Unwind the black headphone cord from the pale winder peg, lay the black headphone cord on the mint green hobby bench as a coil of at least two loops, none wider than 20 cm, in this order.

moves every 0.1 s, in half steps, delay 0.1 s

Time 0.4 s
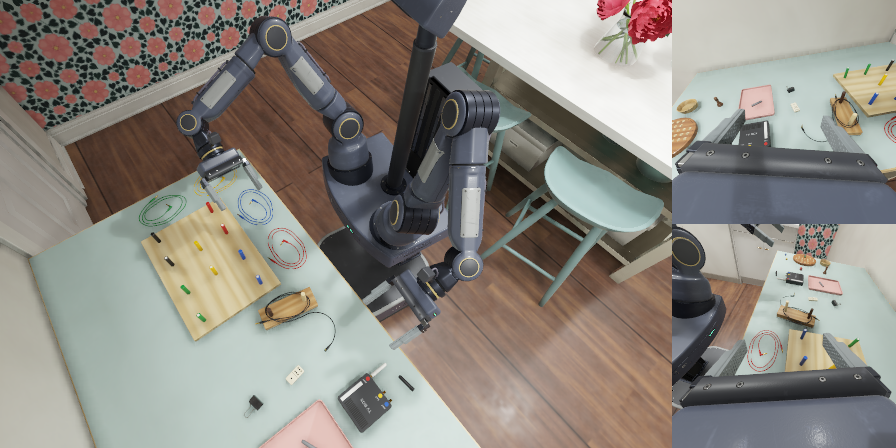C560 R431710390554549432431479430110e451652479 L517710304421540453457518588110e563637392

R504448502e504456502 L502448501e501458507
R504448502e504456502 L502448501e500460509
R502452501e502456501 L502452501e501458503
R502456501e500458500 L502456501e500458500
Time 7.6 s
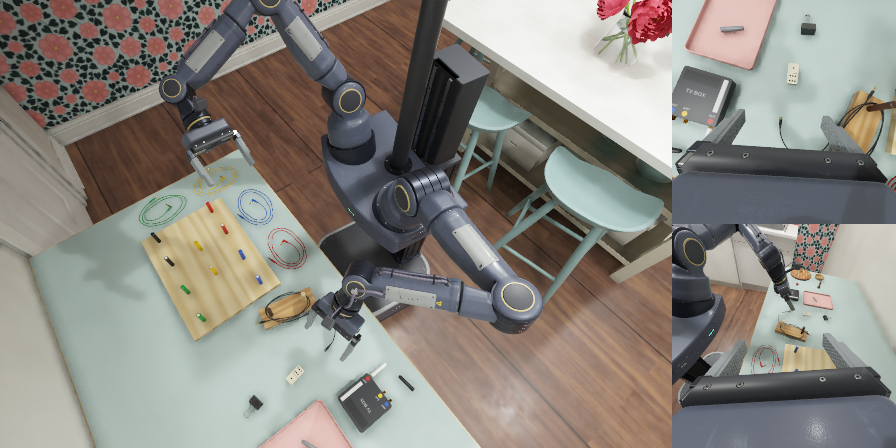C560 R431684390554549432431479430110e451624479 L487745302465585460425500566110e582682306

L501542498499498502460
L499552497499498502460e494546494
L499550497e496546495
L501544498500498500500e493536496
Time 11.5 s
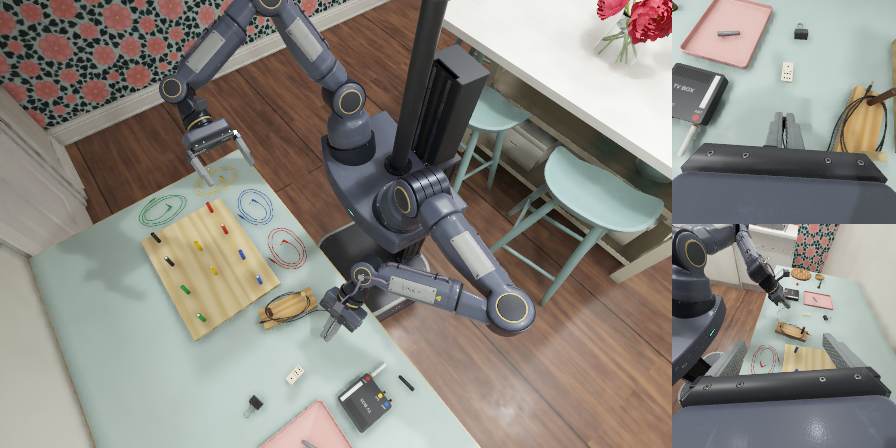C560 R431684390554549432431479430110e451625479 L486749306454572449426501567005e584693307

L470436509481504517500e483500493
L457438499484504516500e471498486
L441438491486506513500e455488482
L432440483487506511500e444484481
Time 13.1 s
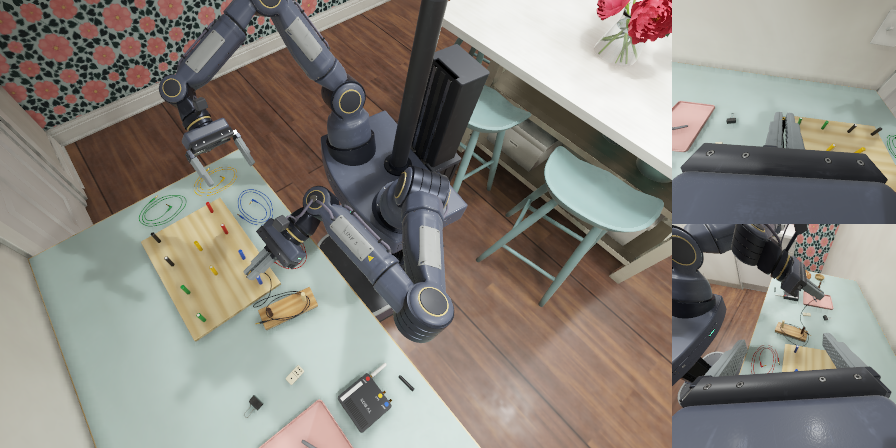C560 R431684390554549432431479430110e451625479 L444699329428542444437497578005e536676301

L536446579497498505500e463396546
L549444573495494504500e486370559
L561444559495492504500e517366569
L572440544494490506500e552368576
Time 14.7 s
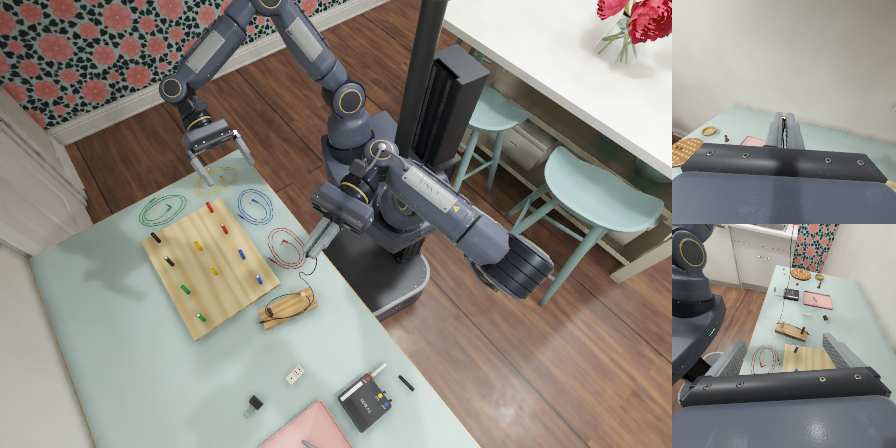C560 R431684390554549432431479430110e451625479 L481652319442514420419501558005e572651314

L441444438489498508500
L430444448489500508500e463476505
L423444469491502509500e449472506
L416444483491504509500e438466509
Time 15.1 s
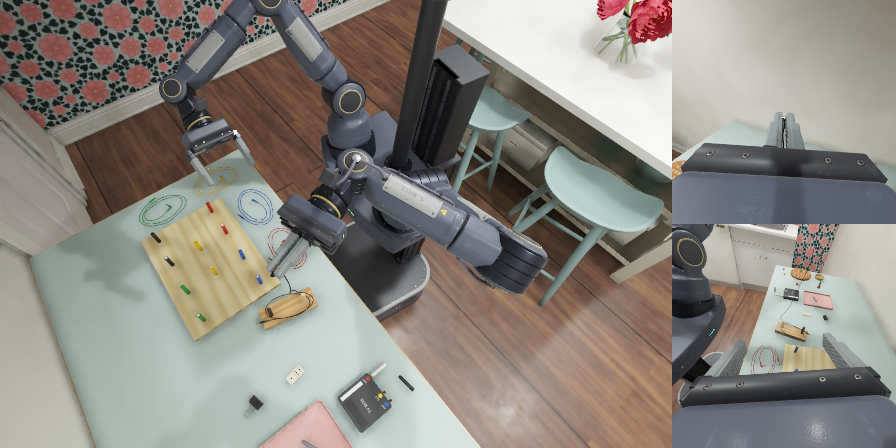C560 R431685390554549432431479430110e451625479 L467639305444504417417501556005e569647315

L416446504489506508500e432466511
L416446520489508508500e428470511
L420446538492510507500e427476512
L426446551492510507500e426482514
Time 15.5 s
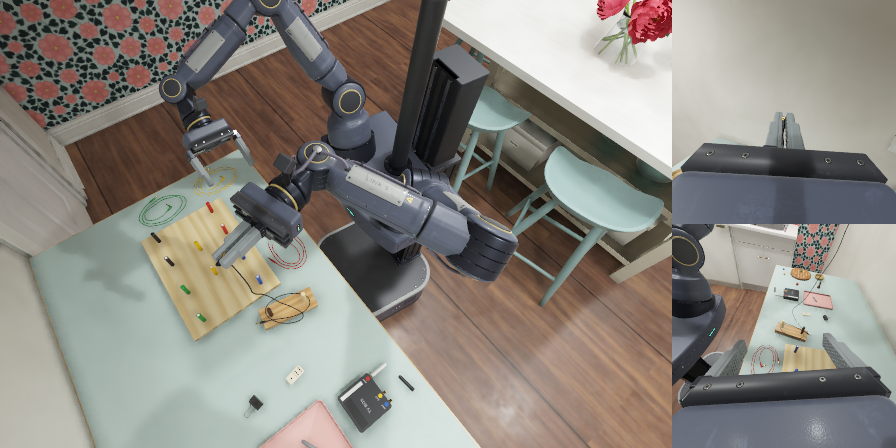C560 R431684390554549432431479430110e451625479 L448627307441495420420500560005e554640318

L437448566492512507500e431484517
L447450576493512505500e438486518
L462452582493512505500e447484521
L473452588493514505500e457484524
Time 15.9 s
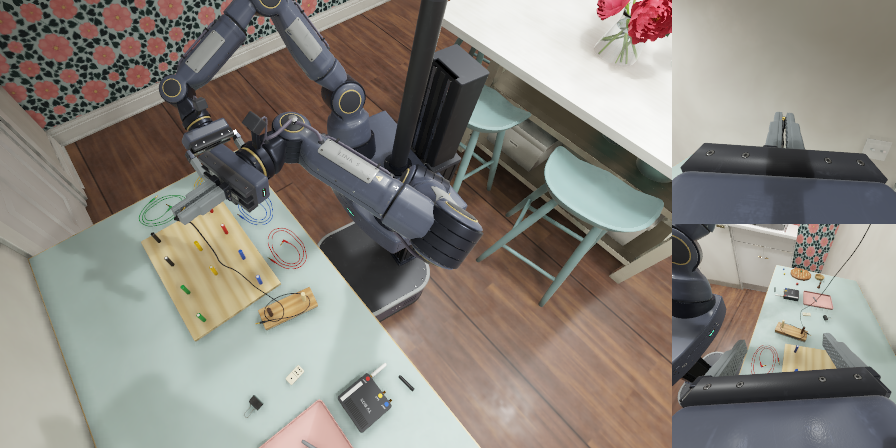C560 R431684390554549432431479430110e451625479 L435617321435489425425500566005e540636322

L485452594494514503500e465482526
L498454595495514502500e474480527
L512452595494512503500e482478529
L521452591494510503500e488478530
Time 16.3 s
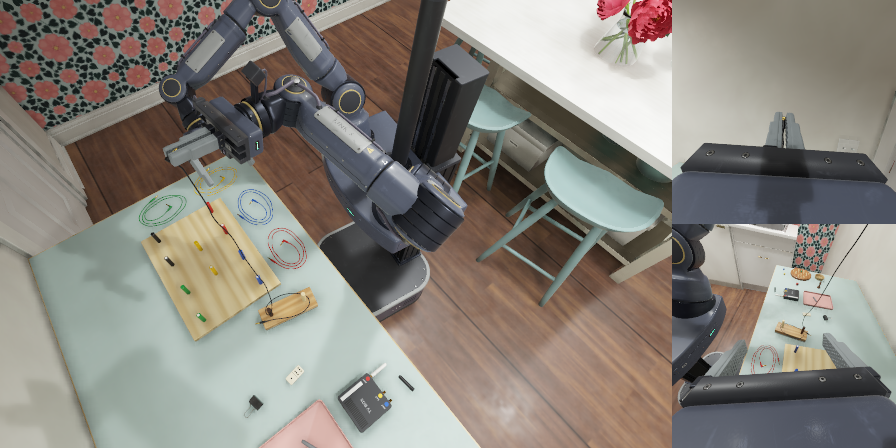C560 R430684390554549432431479430110e451625479 L433607341428484433432501573005e532632328

L533454586495510502500e497476530
L544452581495508502500e506474531
L558452573494504503500e515474531
L568450563495502504500e525474530
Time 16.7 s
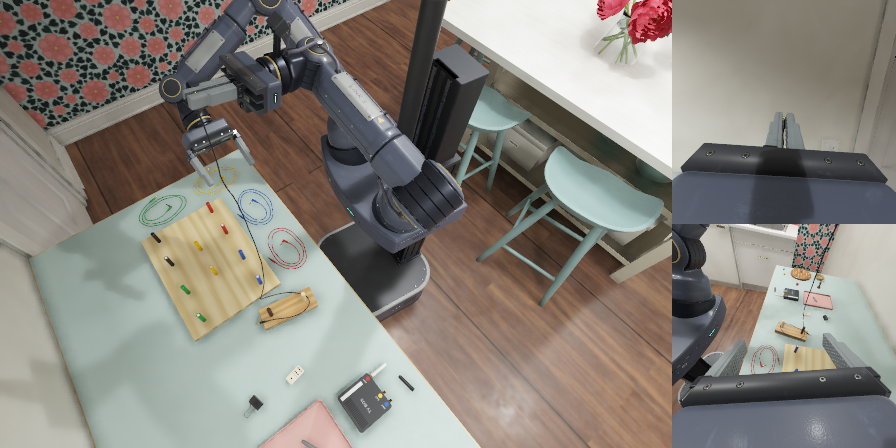C560 R431684390554549432431479430110e451625479 L440597359424480438436503577005e531626335

L581448549495498504500e536476529
L586452534495494504500e543478526
L594454520497490505500e549482522
L597454505496484507500e549486518
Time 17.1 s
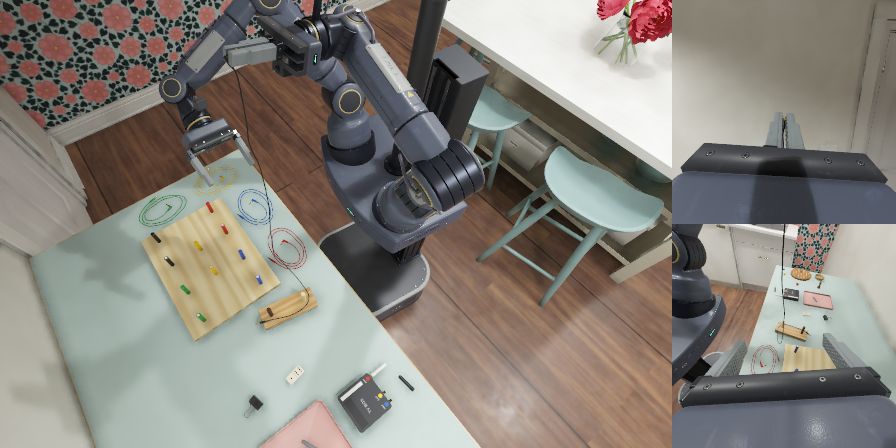C560 R430684390554549432431479430110e451625479 L457586369426475437435504576005e539621340

L597456489496480507500e542492511
L594458478498476508500e530496503
L593460464498474508500
L590460456498470508500
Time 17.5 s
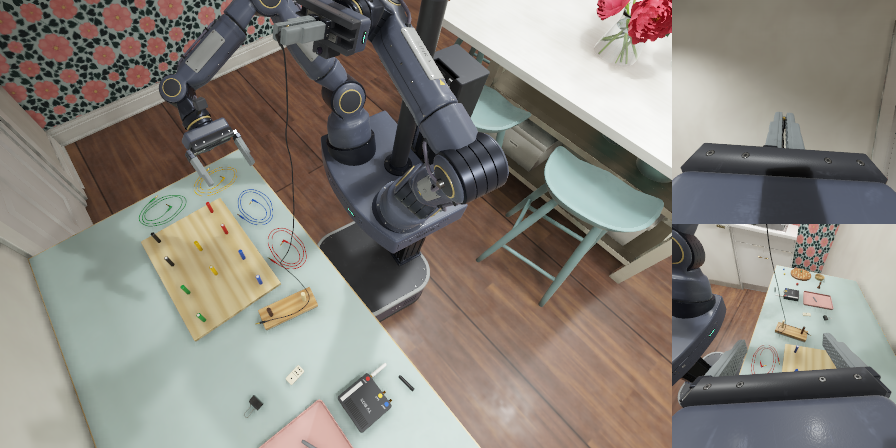C560 R431684390554549432431479430110e451625479 L477577366437470428424502565005e548619342

L582460442499468506500
L574460431499466506500
L561462422501464507500
L553462412501462507500e525508491
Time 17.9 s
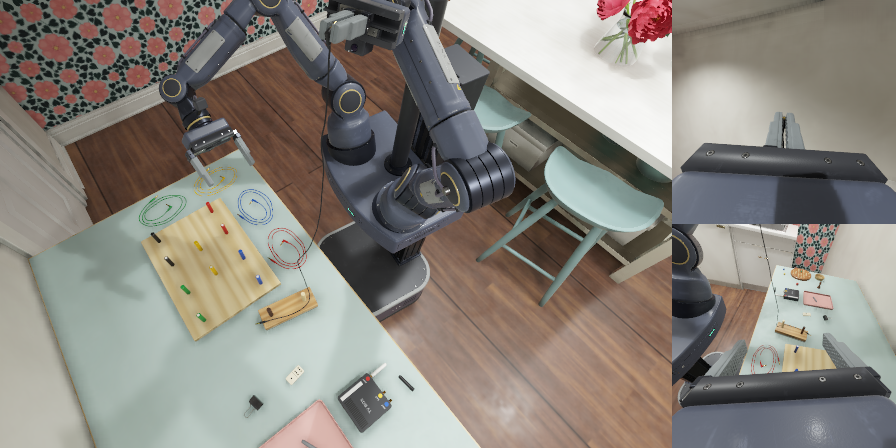C560 R431684390554549432431479430110e451625479 L493569353456467416412499547005e550621339

L543464409500462504500e526506494
L535464407499464502500e521506495
L528466408500466500500e527500505
L527468405503466499500e526496512
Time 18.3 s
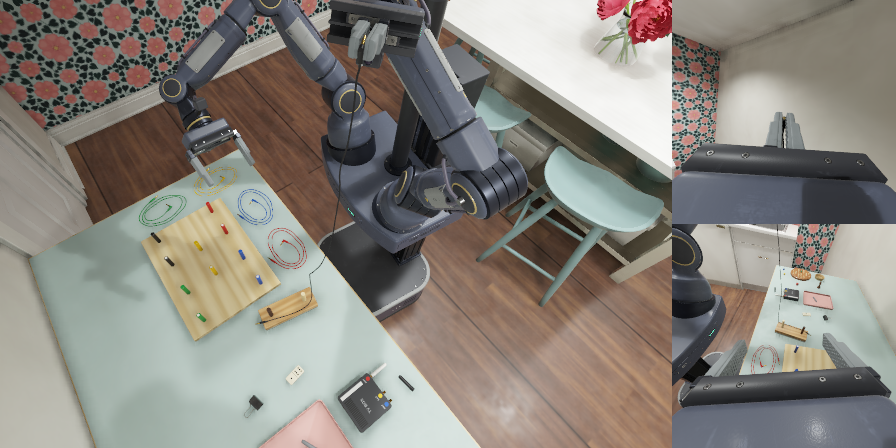C560 R431685390554549432431479430110e451625479 L501561333481467407402497521005e555622338

L533478415503470499500
L536490426504472497500e515500501
L536496431506474497500e519496511
L533496443507478495500
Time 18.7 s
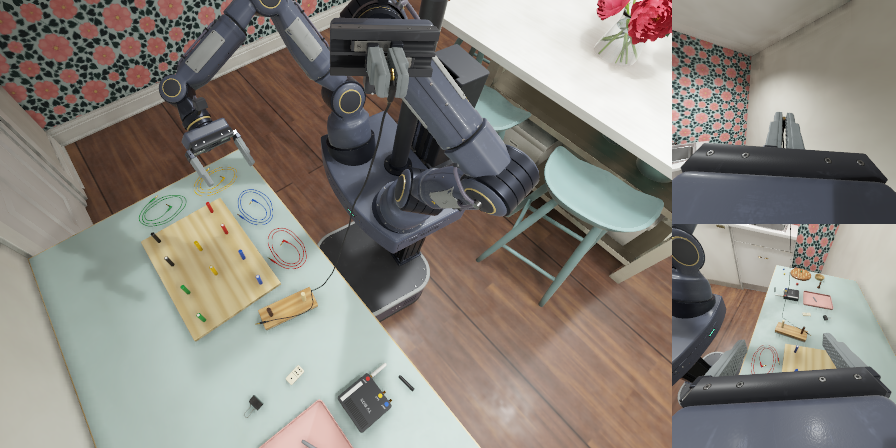C560 R431684390554549432431479430110e451625479 L507558314503470405400498498005e560622339

L530496450507484495500
L523496458505488496500e508500502
L516498475e509500505
Le505500503
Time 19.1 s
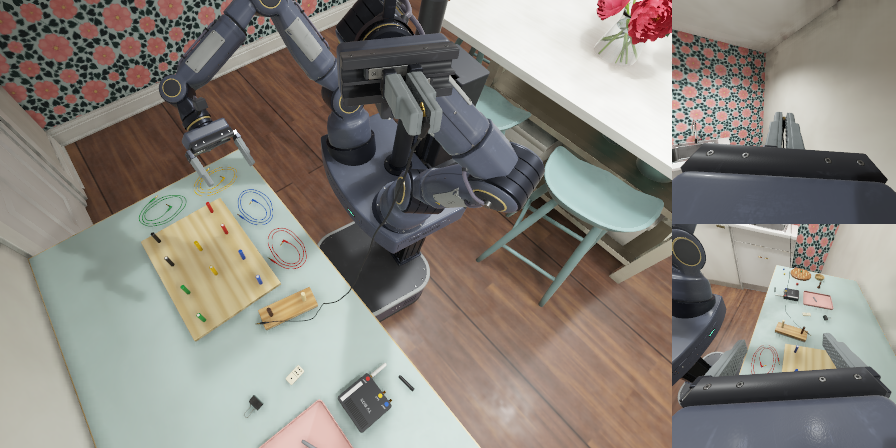C560 R431684390554549432431479430110e451625479 L513557303513474404401502486005e562622340

L503498504500500500500
hold
hold
hold
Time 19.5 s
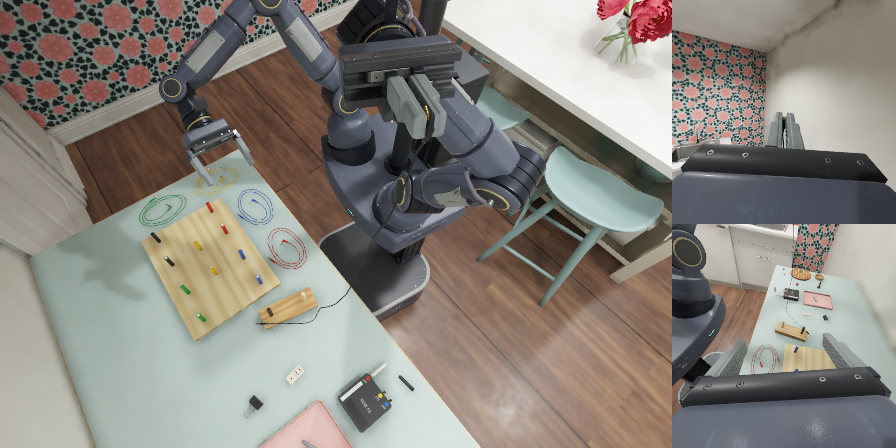C560 R431684390554549432431479430110e451625479 L513557303513474404401502486005e563622341

L510498490501502498500
L515496476501504498500
L521496466501506498500
L523494462501506498500
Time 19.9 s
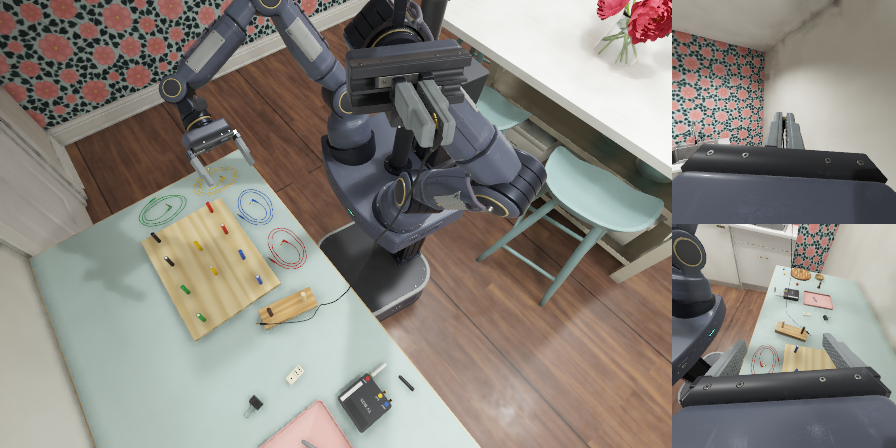C560 R431684390554549432431479430110e451625479 L515557299511475404401503488005e563623338

L524494461501506498500e518514485
L523492458
L526492457502504501500
L524494456503504499500e513512489
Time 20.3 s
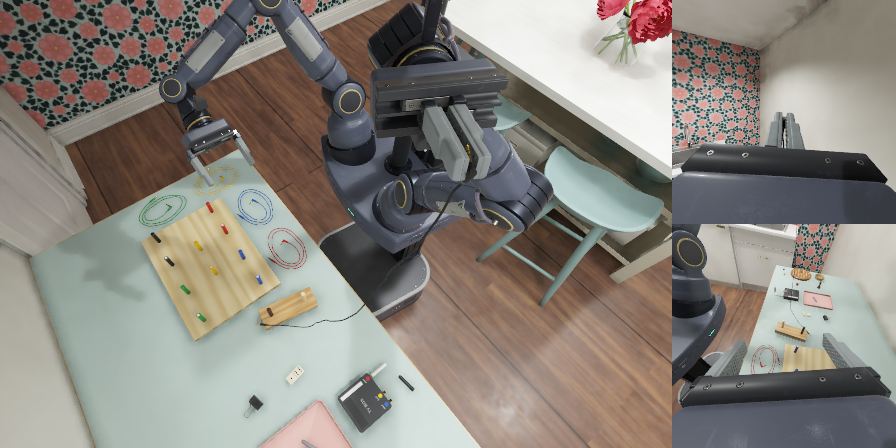C560 R431684390554549432431479430110e451625479 L519555290507476403400504492005e566627334

L525494454503504499500e518508496
L526492457e514508496
L524492461503502499500e507508495
L520494463503504499500e509504500
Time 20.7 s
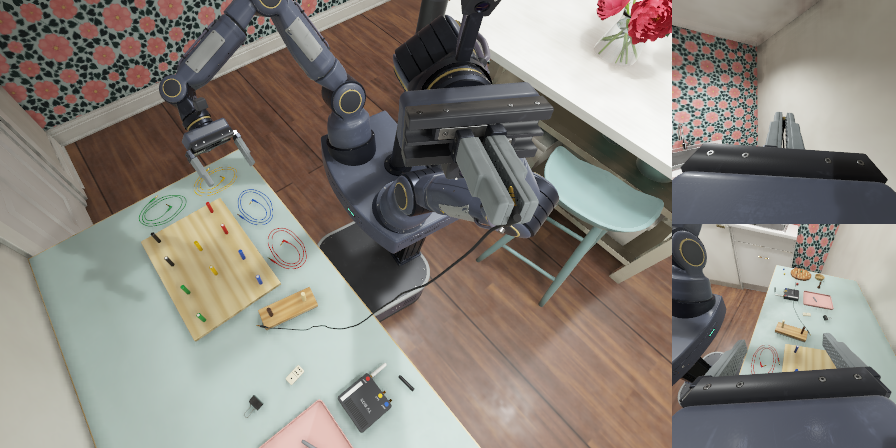C560 R431685390554549432431479430110e451625479 L524554280504478403400505495005e569629332

L518494467503504499500e512500507
L516494475e509500505
L511496488502502501500
hold
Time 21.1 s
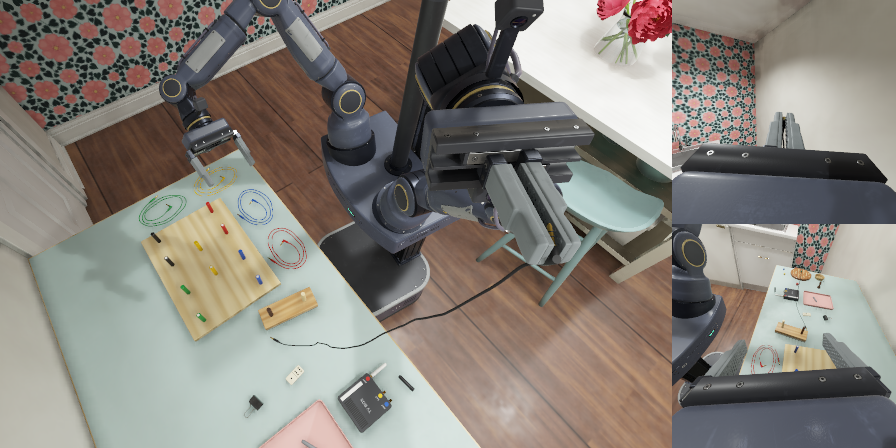C560 R431684390554549432431479430110e451625479 L527553273502480402400506497005e571629333

L503498504500500500500
hold
hold
hold
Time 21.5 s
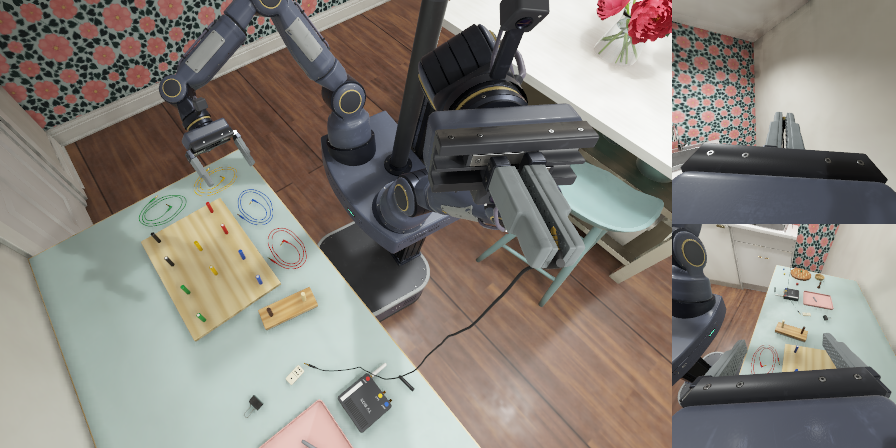C560 R431684390554549432431479430110e451625479 L527553272502480402400505497005e571629333

hold
hold
hold
hold
